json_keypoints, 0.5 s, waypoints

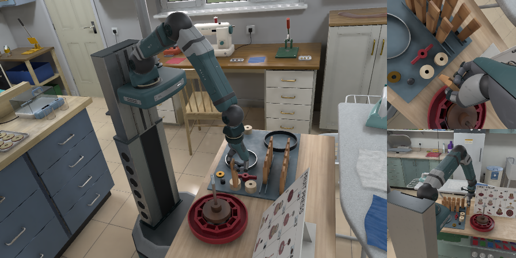R 533 -94 959, -56 -21 -80, 75 28 -60, 0, tips 18 53 118, 22 65 94, 4 68 100. Base. Camera 1039 -834 1699, -57 63 -53, 79 59 -14
{"arm": {"points": [599.7, -68.4, 1055.3, 525.0, -97.0, 965.3, 540.0, -91.3, 953.3], "thumb": [17.8, 53.2, 118.1], "index": [22.3, 65.0, 94.3], "middle": [4.4, 68.0, 99.9]}, "base": [0.0, 0.0, 0.000]}

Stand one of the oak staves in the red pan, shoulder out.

{"arm": {"points": [539.8, -89.0, 1059.8, 530.2, -168.6, 969.9, 532.2, -152.7, 957.9], "thumb": [19.3, 64.6, 111.5], "index": [22.2, 64.0, 94.3], "middle": [4.6, 66.2, 100.5]}, "base": [-0.1, 0.0, 0.000]}
